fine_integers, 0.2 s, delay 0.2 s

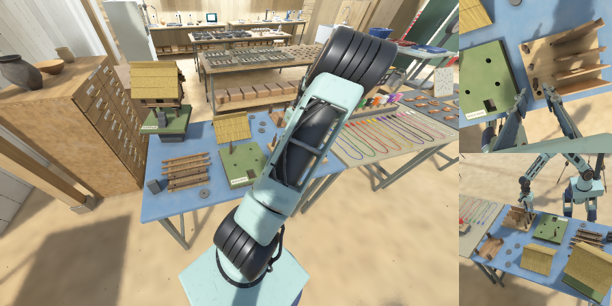R 243 -503 128, 1 -1 -100, -39 -92 1, 36. Base. Head -39 47. Camera -18 85 652, 53 -43 -73, -63 -78 0
24308,-50296,12846,30689,-6281,210,3564,0,0,0,-6762,8156

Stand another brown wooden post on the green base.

24417,-50266,10381,30766,-6297,-34,3563,1,0,0,-6762,8156
